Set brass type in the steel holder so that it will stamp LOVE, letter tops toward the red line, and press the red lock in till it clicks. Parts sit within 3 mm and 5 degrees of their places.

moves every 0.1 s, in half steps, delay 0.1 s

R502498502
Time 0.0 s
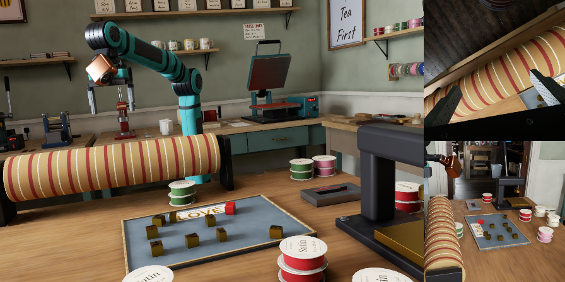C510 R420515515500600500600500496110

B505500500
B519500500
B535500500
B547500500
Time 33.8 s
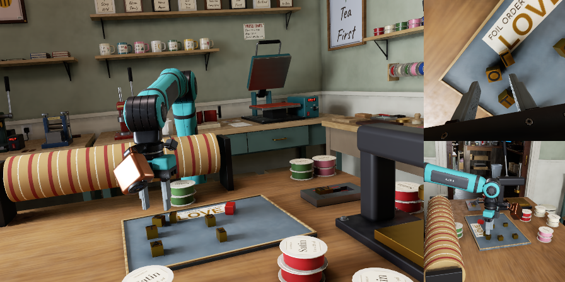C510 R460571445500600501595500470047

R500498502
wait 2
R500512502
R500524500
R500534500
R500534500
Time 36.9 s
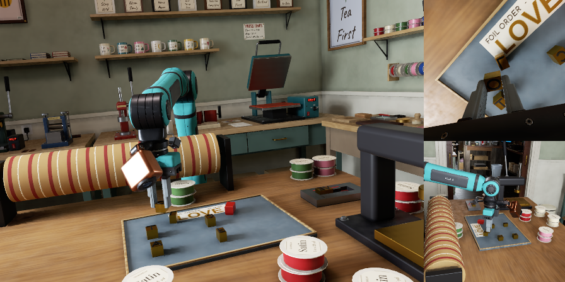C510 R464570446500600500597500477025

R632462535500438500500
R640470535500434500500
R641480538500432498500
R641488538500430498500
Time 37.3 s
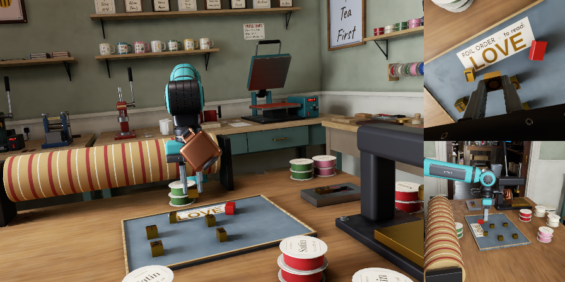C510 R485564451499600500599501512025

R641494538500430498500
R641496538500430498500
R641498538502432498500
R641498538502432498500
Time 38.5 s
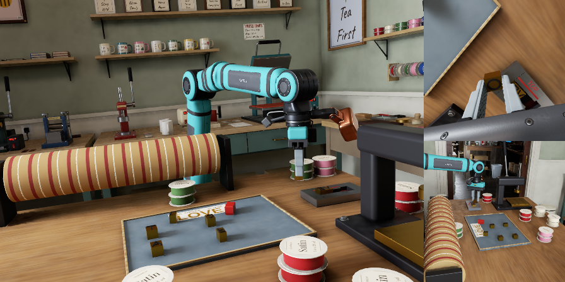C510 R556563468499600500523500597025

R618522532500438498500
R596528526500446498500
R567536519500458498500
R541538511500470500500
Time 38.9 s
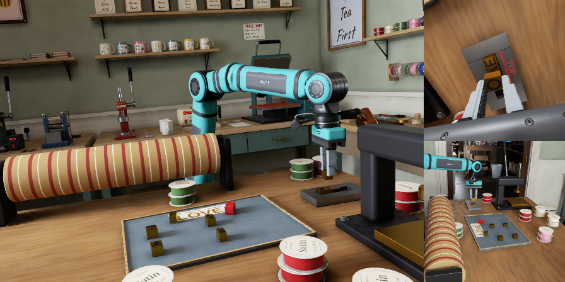C510 R576567473500600500488500599025

R519526508500482500500
R508512505
hold
hold
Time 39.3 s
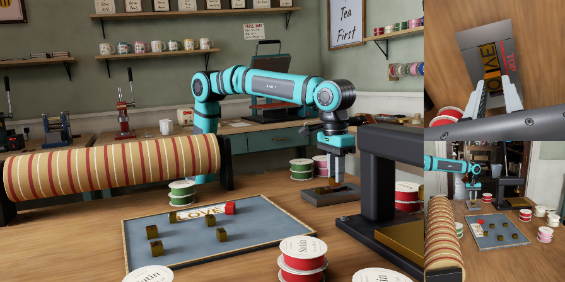C510 R580572474500600500477500597025

hold
hold
hold
R496496502
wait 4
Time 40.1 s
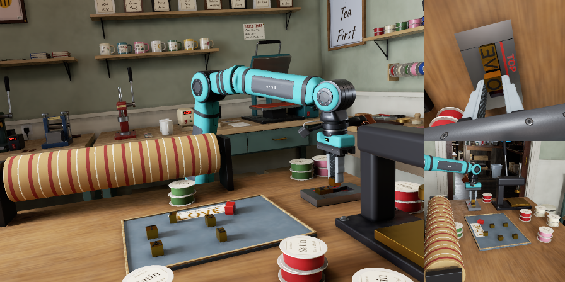C510 R579572474500600500477500597025

R498500502
R498504502
R498508502
R498510502
R498512502
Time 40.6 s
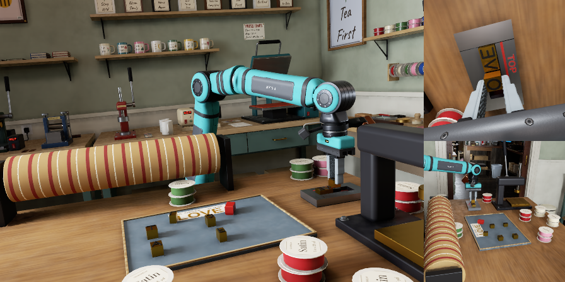C510 R579573474500600500477500597025

R498512502
R500512502
R500510502
R498510502
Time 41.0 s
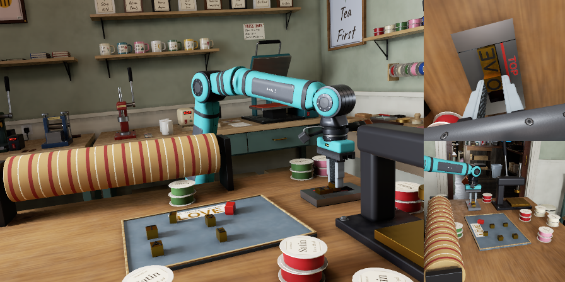C510 R579576474500600500477500597025

R494510502
R494508502
R496506502
R498504502
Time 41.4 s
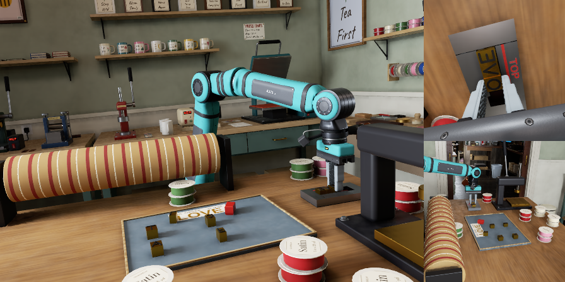C510 R579578474500600500477500597025

hold
hold
hold
R498498502500500500514
R498498502500500500512
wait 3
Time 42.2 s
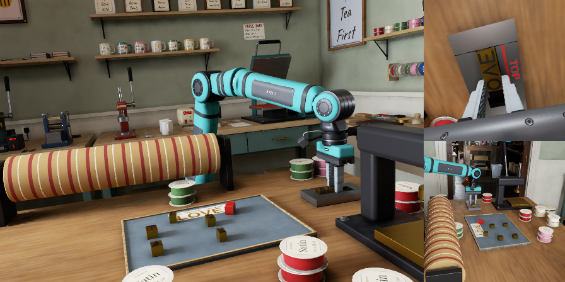C510 R579579474500600500477500597025

hold
R498490502
R498472502
R486460499500500500510
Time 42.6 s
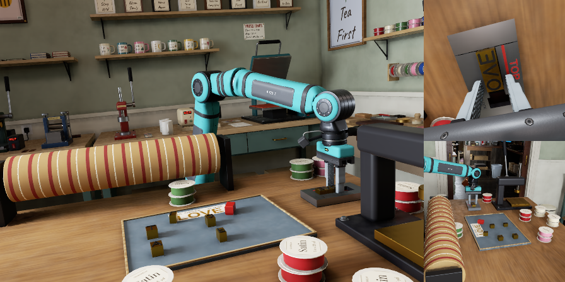C510 R579578474499600500477500597037

R458458493500502500500
R425460486500506500500
R391460477500508498500
R372456474498508500500
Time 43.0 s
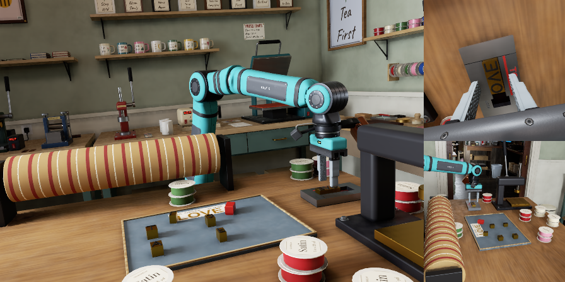C510 R572572472500600500479499598047

R362458473500508500500
R360460473500508502500
R360466471500508500500
R358474468500508500500
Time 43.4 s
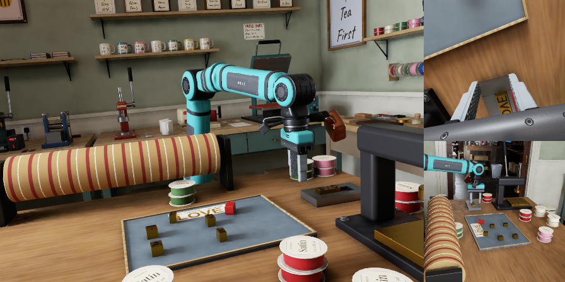C510 R549566468500600501484500599047

R356480470500508502500
R354488470500508502500
R354494470500508502500
R354498470498508502500
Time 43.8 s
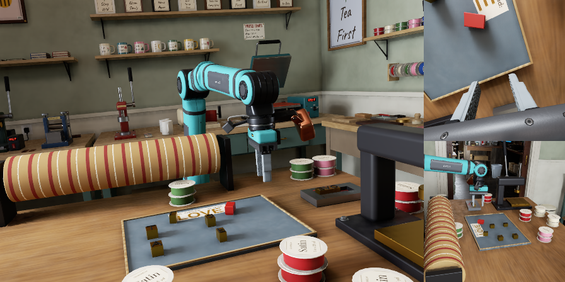C510 R526563462501600501488499599047

R354500470498508502500
R354502470500508502500
R354506470500508502500
R356510468500508502500
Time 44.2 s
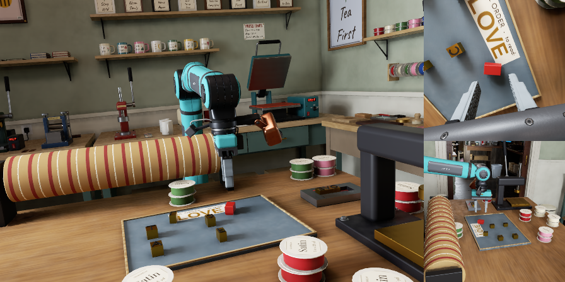C510 R502563457501600500493500600047

R358512470500508502500
R368516473500508502500
R384520476500508502500
R407528480500508502500
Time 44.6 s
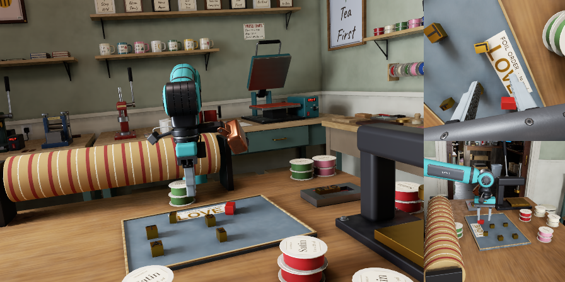C510 R479565452501600500497500600047

R435532487500508502500
R462532493
R482520499
hold
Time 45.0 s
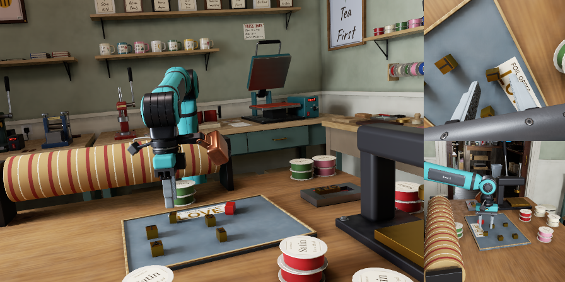C510 R468571449500600501501499600047

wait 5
R502498502
hold
hold
hold
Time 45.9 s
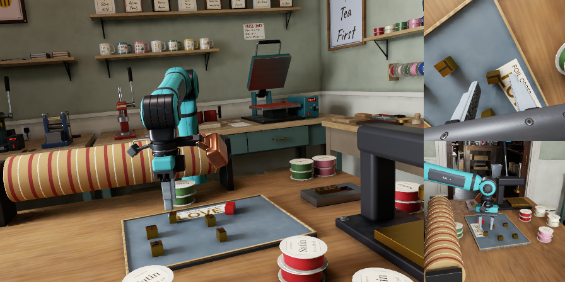C510 R468572449500600500501500600047

R500510500
R500522500500502500500
R500534500
R500534502
R500526502
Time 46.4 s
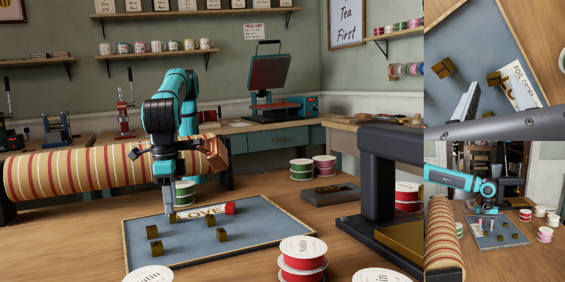C510 R468575449500600501502499600047

R500518502
hold
hold
hold
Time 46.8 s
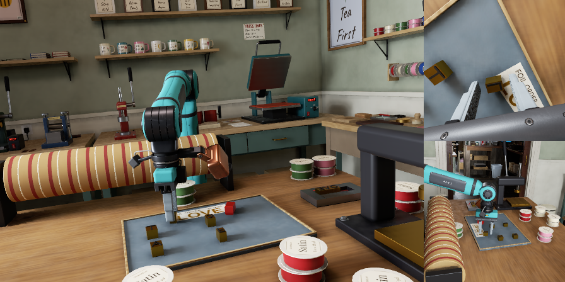C510 R468579449500600501502499600047

R500498502498500500460
R500498502498500500460
R500498502500500500465
hold
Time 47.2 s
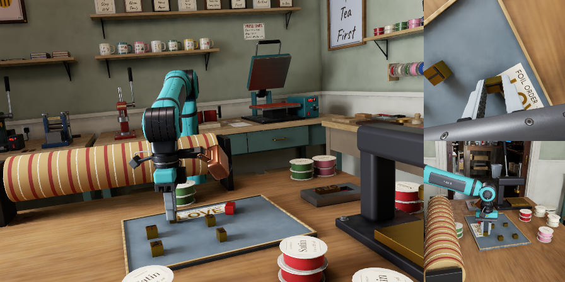C510 R468579449500600500502500600025

R502496500
R502488502
R500476502
R500460502
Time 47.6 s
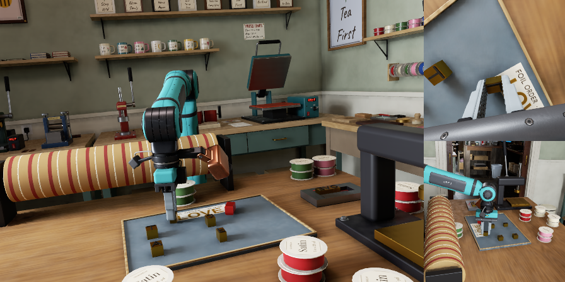C510 R468579449500600501502499600025

R500450502
R500460502
R500476502
hold
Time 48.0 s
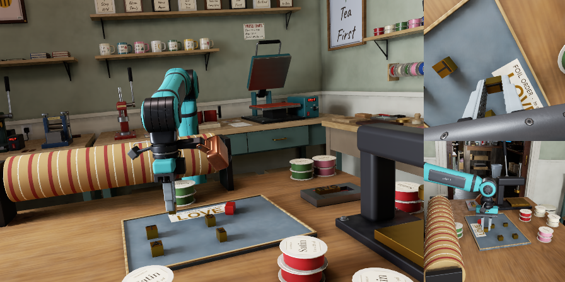C510 R468572449500600500502500600025

hold
hold
R521486508498514500500
R545476512498532500500
R583462521498554500500
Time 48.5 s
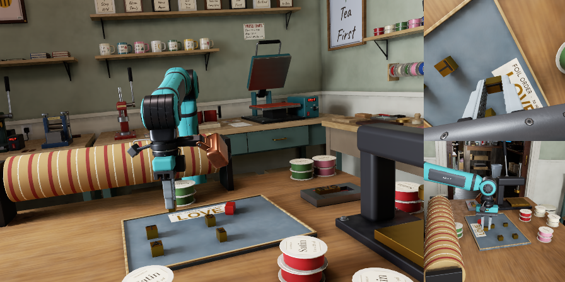C510 R468571449500600501503499600025

R608458527500570500500
R626462530500584498500
R634470533500590498500
R636480533498594498500
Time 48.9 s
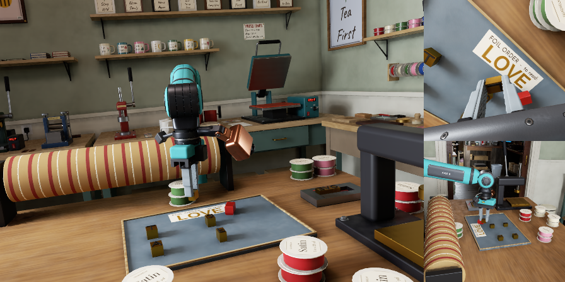C510 R484565453499600500539500592025

R638488533498594498500
R638492533498594498500
R638496533500594498500
R638498533500596498500
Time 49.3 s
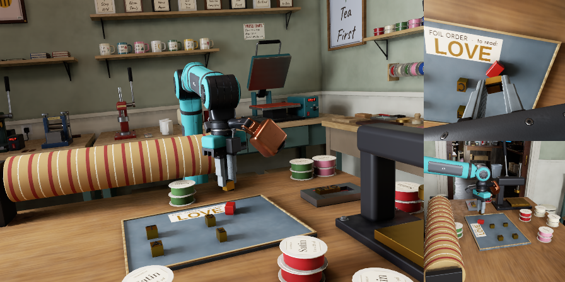C510 R507563458500600500581500558025

R638498533500596500500
R636498535500596500500
R636496535500596500500
R636496535500596498500
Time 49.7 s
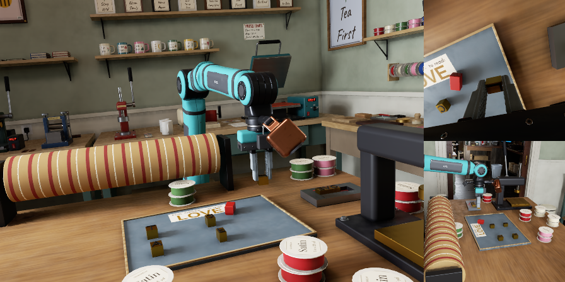C510 R530563463499600500600501506025

R636498533500594498500
R636500533500594498500
R636502533500594500500
R634504533500596500500
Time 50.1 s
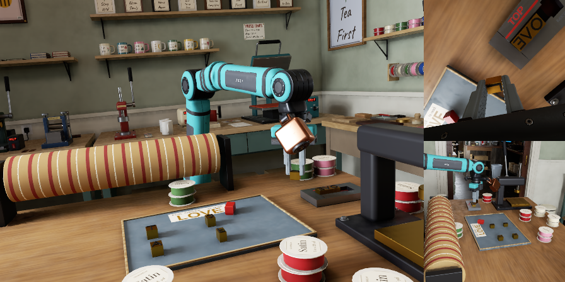C510 R553563468500600500588500453025

R630510531500594500500
R614520527500584498500
R592528524500572498500
R563536517500558498500
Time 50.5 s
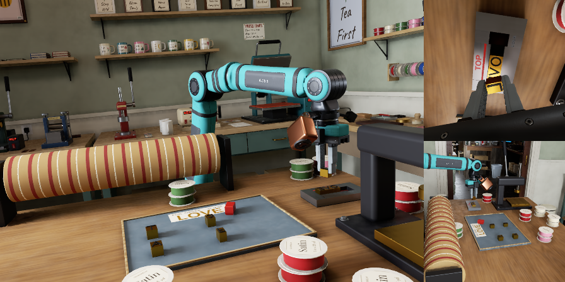C510 R575565473499600500551500414025

R539536511500544498500
R518526505500526500500
R506512504500512500500
R500500504
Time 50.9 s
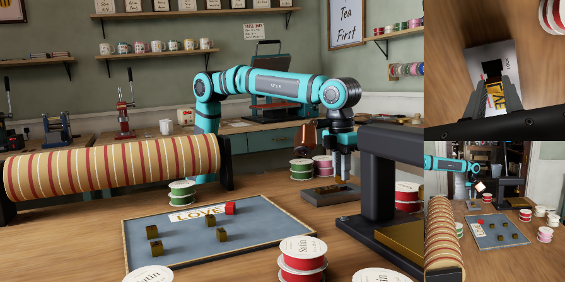C510 R584572475500600500524500403025

hold
hold
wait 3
R496496502
hold
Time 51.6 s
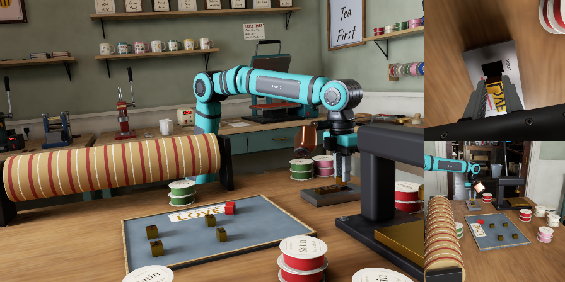C510 R585572476500600500523500403025

hold
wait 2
R498498502
R500502502
R500508502
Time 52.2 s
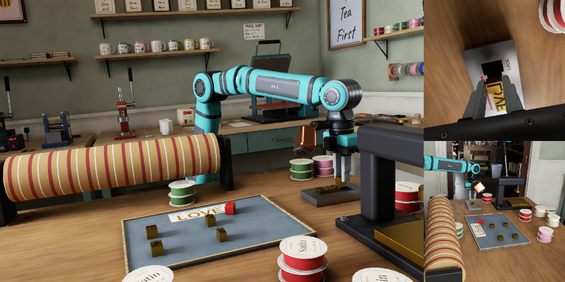C510 R584572476500600500523500403025

R500510502
R498512502
R498510502
R498512502
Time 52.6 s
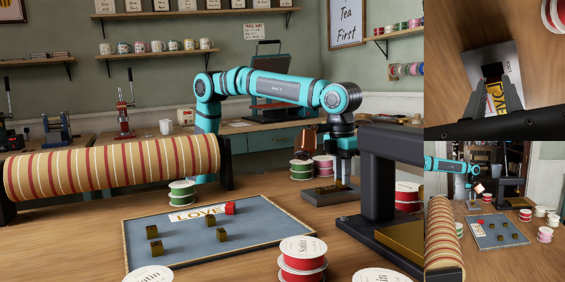C510 R584574476500600500523500403025

R498512502
R496512502
R496510502
R494508502
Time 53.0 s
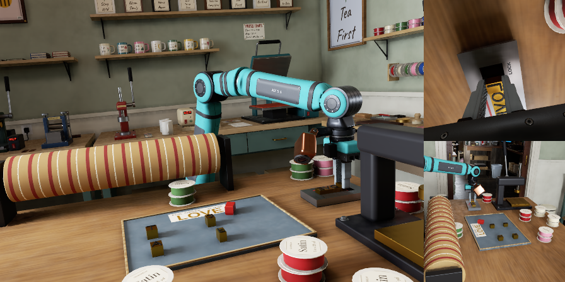C510 R584577475500600500523500403025

R496506502
hold
R498500502
hold
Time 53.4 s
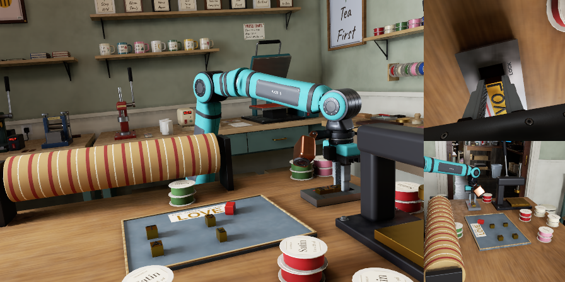C510 R584579475500600500523500403025

hold
R498498502500500500515
R498498502500500500512
hold
hold
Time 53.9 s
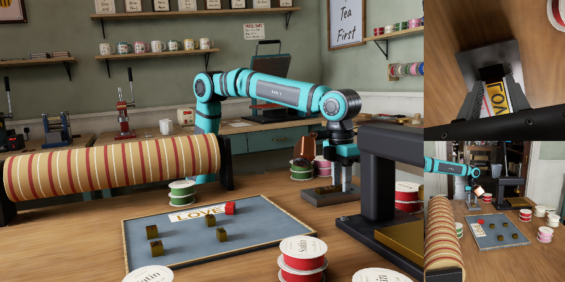C510 R584579475500600500523500403037

R500488502
R500470502
R486456499500502500521
R462448493500508500500
R431446486500514500500
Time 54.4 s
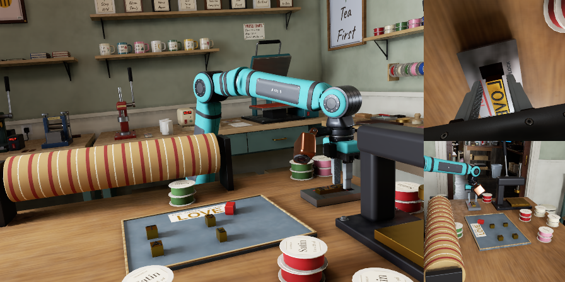C510 R584575475500600500522500403051

R405444480500518500500
R386446477500520500500
R376454474500520500500
R372466472500520500500
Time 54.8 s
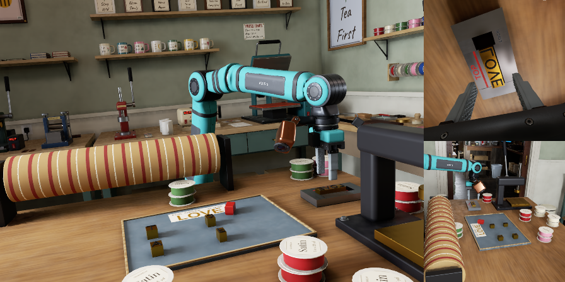C510 R570567472500600500514500401058

R368478471500518500500
R366488471500518500500
R366494471500518502500
R366498471500518502500
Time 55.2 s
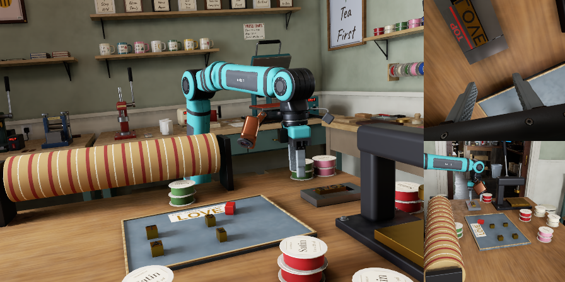C510 R549563467500600500503500400058

R366500471500518502500
R366504471500520502500
R368508471498520502500
R378516474498520502500
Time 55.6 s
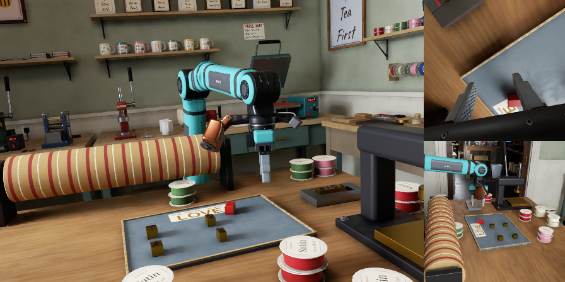C510 R527563462500600501492501400058

R395526477498518500500
R421534484500518500500
R449538490500516502500
R470532496500512502500
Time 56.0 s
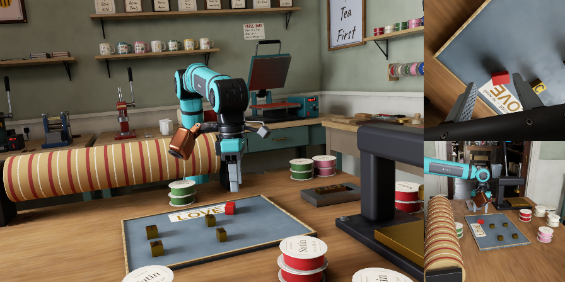C510 R508567458501600500481500402058

hold
hold
hold
R500498502
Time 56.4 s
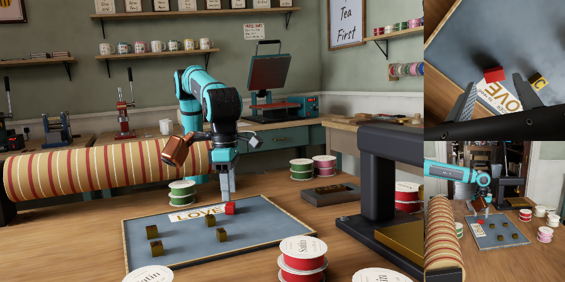C510 R505571457500600500475500403058

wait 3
R500498502
hold
hold
R500512502
R500524502500498500500
R500534502
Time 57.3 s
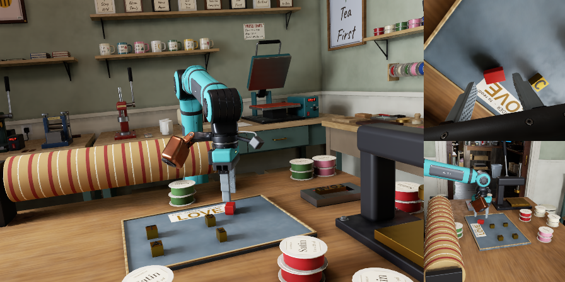C510 R505572457500600500476500403058

R498534502
R498526502
R498520502
hold
